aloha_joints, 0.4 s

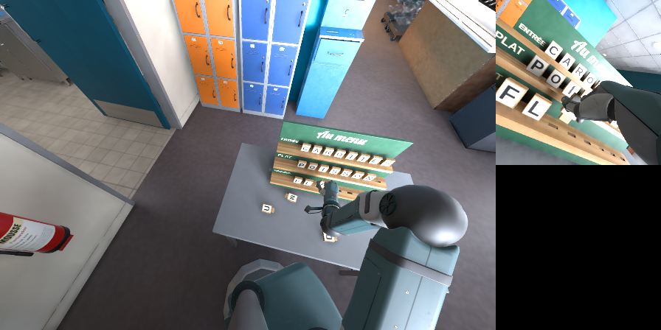R joints -47 52 124 -67 6, 427 427 94, 33 45 -83, 62 55 55, 0, tips 52 58 112, 20 42 64, 4 51 120. Torso joints 710. Base. Head 70 58. Camera -36 238 828, 18 50 -84, 94 -34 0
[-0.827, 0.907, 2.165, -1.167, 0.108, 0.00, 0.052, 0.058, 0.112, 0.020, 0.042, 0.064, 0.004, 0.051, 0.120, 0.710, 0.000, 0.000, 0.000, 1.220, 1.005]

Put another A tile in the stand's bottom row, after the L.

[-0.833, 0.890, 2.155, -1.091, 0.117, 0.00, 0.048, 0.061, 0.112, 0.021, 0.043, 0.063, 0.005, 0.050, 0.119, 0.710, 0.000, 0.000, 0.000, 1.218, 1.005]
